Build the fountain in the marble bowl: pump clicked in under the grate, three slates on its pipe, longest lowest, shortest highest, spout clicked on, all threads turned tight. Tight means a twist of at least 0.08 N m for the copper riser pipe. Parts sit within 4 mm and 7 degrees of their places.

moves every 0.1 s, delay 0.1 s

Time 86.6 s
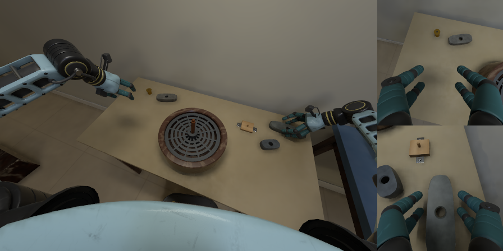C556 R621633336446580526544500590056t518464631i519536631m481538631r481463631e615572256 L430590351508588548599500483061t519539631i519462631m481461631r481539631e374551268 E507556

Rt500511500i500488500m500488500r500512500
Rt500505500i500495500m500500499r500500499
Rt500504500i500495500m500501500r500499500
Rt500507498i500489497m500486497r500514497
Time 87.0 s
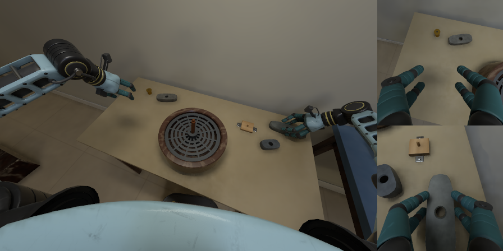C556 R621634336446580526544500590038t518473631i519528631m481536631r481465631e615572256 L430590351508588548599500483061t519539631i519462631m481461631r481539631e374551268 E507556

Rt500519494i500471489m500467491r500533491
Rt500528487i500459477m500452478r500548478
Rm500452477r500548476
Rt500484506i500522508m500490500r500509500
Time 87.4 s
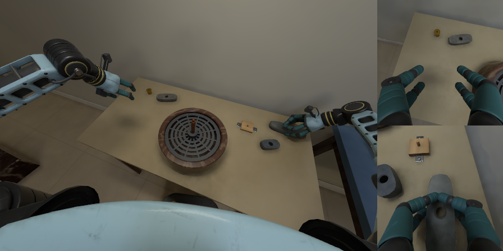C556 R621634336446580526544500590000t518491625i519502622m481533631r481468631e615572256 L430590351508588548599500483061t519539631i519462631m481461631r481539631e374551268 E507556

Rt500483507m500488500r500510500
Rm500486500r500512500
R499500499m500484498r500515498
Rt500499500m500482498r500516498
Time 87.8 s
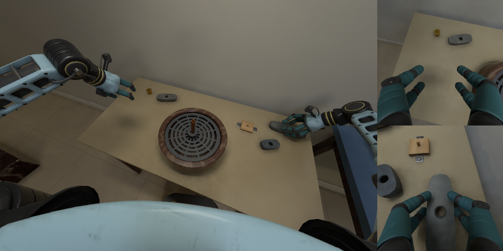C556 R621633336446580526544500590032t518475632i519523630m481534633r481467632e615572256 L430590351508588548599500483061t519539631i519462631m481461631r481539631e374551268 E507556

Rm500481497r500518498
R498498499m500479496r500520496
R497494499m500477495r500521496
R491487498m500476495r500522495
R481480497m500474494r500524495
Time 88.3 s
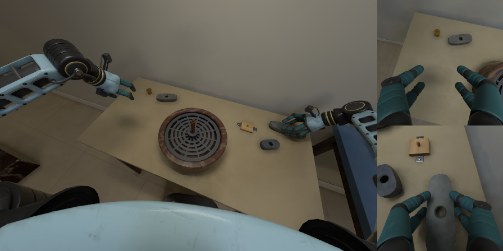C556 R620633335446580526544500590033t518476631i519525631m481534633r481467633e615571254 L430590351508588548599500483061t519539631i519462631m481461631r481539631e374551268 E507556

R468472495501499500500m500473493r500525494
R455467492m500471492r500527493
R446464491m500470491r500528492
R441464490m500469490r500530491e510482480
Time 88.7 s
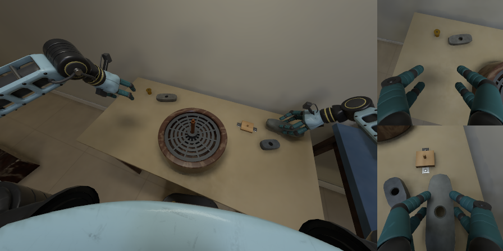C556 R609625334446580526543500590033t518476631i519525631m481533633r481467633e620567245 L430590351508588548599500483061t519539631i519462631m481461631r481539631e374551268 E507556

R439463490500499501500m500468490r500531491
R438464490500498501500m500466489r500532490
R437465490m500465488r500534489
R437465491m500464487r500535488
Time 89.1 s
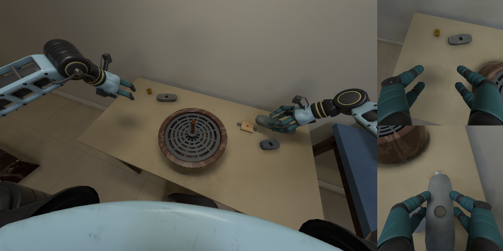C556 R587612331446580525542500591033t518476631i519525631m481533632r481467633e622562241 L430590351508588548599500483061t519539631i519462631m481461631r481539631e374551268 E507556

R438465491500499501500m500463486r500536486
R438466491m500462485r500538485
R437467490500498501500m500461484r500539484
R436467490m500460483r500540484
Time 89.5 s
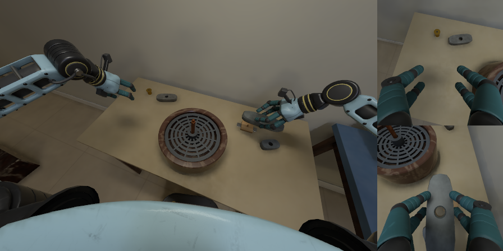C556 R568603329446580525542500591033t518476631i519525631m481533632r481467632e622562243 L430590351508588548599500483061t519539631i519462631m481461631r481539631e374551268 E507556

R436468490m500459483r500540483e493500525
R436469490m500458483r500541483e490502530
R436470490500498500500m500457483r500542483e487502535
R436471490m500457482r500543482
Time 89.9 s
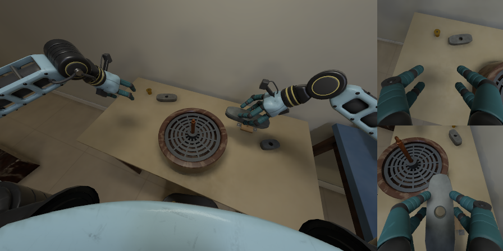C556 R547593326445580524540500591033t518476631i519525631m481533632r481467632e619562252 L430590351508588548599500483061t519539631i519462631m481461631r481539631e374551268 E507556

R436473490m500456482r500544482
R436474490m500455481r500544481
R435476490501499501500r500545481
R434479489
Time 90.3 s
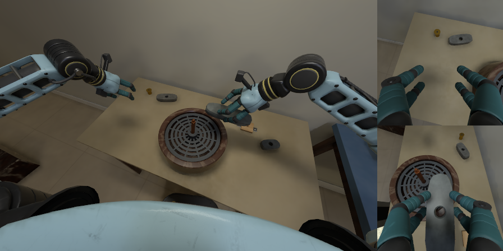C556 R525585324445581523539500592033t518476631i519525631m481533632r481467632e611563267 L430590351508588548599500483061t519539631i519462631m481461631r481539631e374551268 E507556

R437485489500498501500
R443491490
R455499492
R470505494
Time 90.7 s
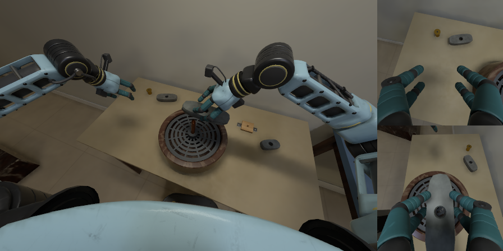C556 R504581321445580522538500593033t518476631i519525631m481533632r481467632e599563280 L430590351508588548599500483061t519539631i519462631m481461631r481539631e374551268 E507556

R484508496e491501507
R494507497
R500505498
hold
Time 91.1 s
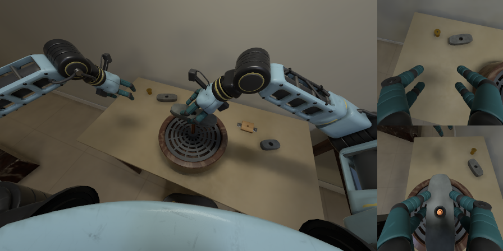C556 R498583320444580522537500593033t518476631i519525631m481533632r481467632e597563282 L430590351508588548599500483061t519539631i519462631m481461631r481539631e374551268 E507556

R501500499
hold
hold
hold
hold
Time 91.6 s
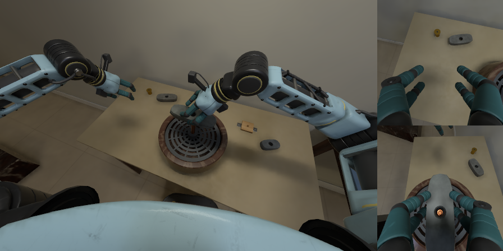C556 R498584320444580522537500593033t518476631i519525631m481533632r481467632e597564282 L430590351508588548599500483061t519539631i519462631m481461631r481539631e374551268 E507556

hold
R503502497500499500500
R504507497500498500500
R504512497
R503514497
R502517498
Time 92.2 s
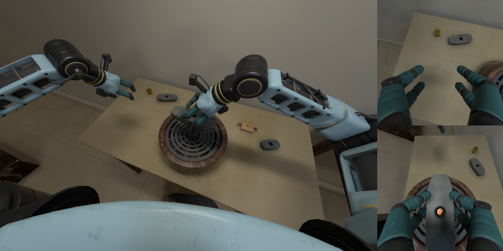C556 R499588320444580521536500593033t518476631i519525631m481533632r481467632e598566280 L430590351508588548599500483061t519539631i519462631m481461631r481539631e374551268 E507556

R501520498
R501525499
R501528498
R502531498
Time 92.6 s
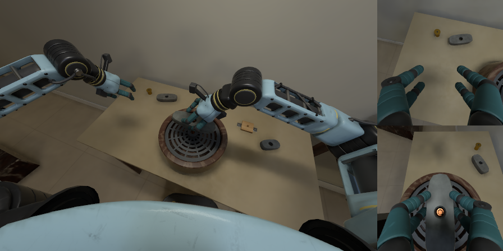C556 R499596320444580521536501593033t518476631i519525631m481533632r481467632e598569278 L430590351508588548599500483061t519539631i519462631m481461631r481539631e374551268 E507556

R502531498
R501526498
R501520498
R501514498
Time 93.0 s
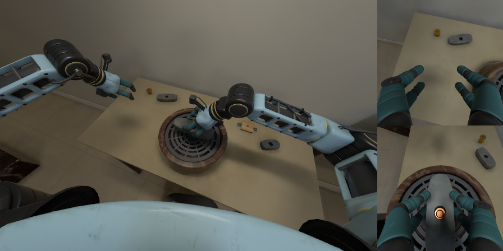C556 R499605320444580521536501593033t518476631i519525631m481533632r481467632e599574276 L430590351508588548599500483061t519539631i519462631m481461631r481539631e374551268 E507556

R501509499
R501504499
hold
hold
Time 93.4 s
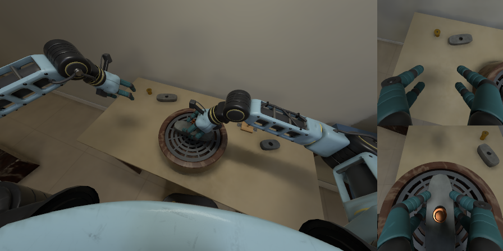C556 R499609320444580521536500593033t518476631i519525631m481533632r481467632e599575276 L430590351508587548599500483061t519539631i519462631m481461631r481539631e375551268 E507556

hold
Rt500486500i500514500m500466487r500534487
R501501498t500479500i500521501m500474492r500526492
Ri500518500m500476492r500524492
Rm500478493r500522493
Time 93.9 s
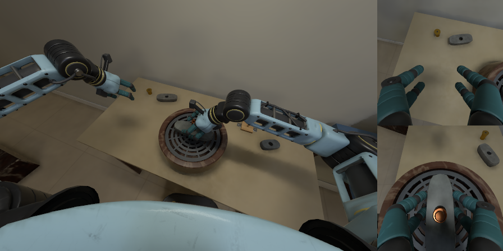C556 R499609320444580521536500593063t518460632i519539632m481533632r481467632e599575276 L430590351508588548599500483061t519539631i519462631m481461631r481539631e375551268 E507556

Rm500480494r500520494
Ri500502500m500482496r500517496
Rm500484496r500515496
Rm500486497r500513497
Rm500488498r500511498
Rm500490499r500508499
Rm500492499r500506499
R501500499m500494499r500504500
Rm500497500r500502500
Rm500499500r500500501
Rm500501500r500498500
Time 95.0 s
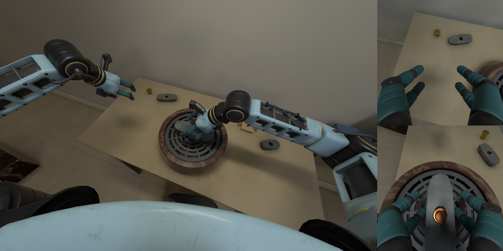C556 R499609320444580521536500593075t518455631i519546631m481535631r481465631e599575276 L430590351508588548599500483061t519539631i519462631m481461631r481539631e374551268 E507556

Rm500503500r500496500
Rm500504500r500495500
Rm500506500r500492500
R502499499m500508500r500493500
hold
